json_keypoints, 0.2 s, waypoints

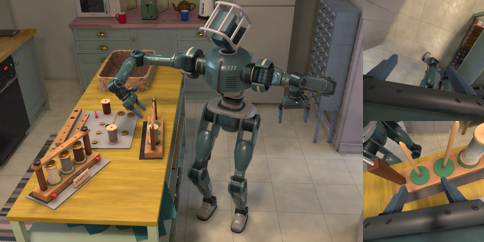R 404 -342 126, -25 61 -76, 92 38 0, 75. L 289 441 220, 0 1 -100, 48 -87 -1, 110. Base. Camera 1911 735 1179, -75 -41 -52, -47 88 -3
{"right": {"points": [433.3, -414.8, 216.9, 359.5, -360.3, 126.1, 447.6, -324.0, 126.3]}, "left": {"points": [288.2, 440.0, 339.6, 320.1, 384.4, 219.1, 257.1, 498.1, 220.1]}, "base": [0.0, 0.0, 0.000]}

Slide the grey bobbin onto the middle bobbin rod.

{"right": {"points": [442.9, -429.8, 229.5, 378.0, -367.9, 136.6, 470.5, -345.0, 136.2]}, "left": {"points": [288.2, 440.0, 339.3, 320.1, 384.4, 218.8, 257.0, 498.1, 219.8]}, "base": [0.1, 0.0, 0.000]}
